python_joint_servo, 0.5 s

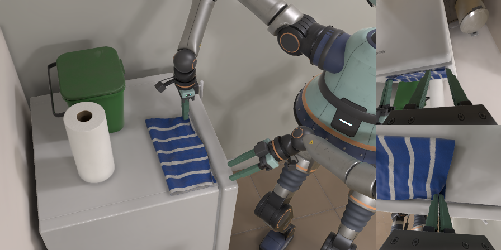R joints 0 114 -34 118 -80 50 51, 282 -459 31, -1 1 -100, -57 -82 0, 2. L joints 79 -4 -111 103 19 -58 87, 371 -203 38, 52 -60 -62, 75 66 0, 40. Torso joints 350. Camera 1081 198 1113, -53 -42 -74, -64 77 1
right.servo_j([-0.006, 1.994, -0.594, 2.052, -1.392, 0.870, 0.886])
right.gripper.move(0.002)
left.servo_j([1.372, -0.071, -1.939, 1.797, 0.324, -1.017, 1.518])
left.gripper.move(0.040)
torso.move(0.350)

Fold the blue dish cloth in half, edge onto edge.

right.servo_j([-0.008, 1.992, -0.594, 2.051, -1.395, 0.868, 0.887])
right.gripper.move(0.000)
left.servo_j([1.392, -0.035, -1.945, 1.888, 0.314, -1.063, 1.544])
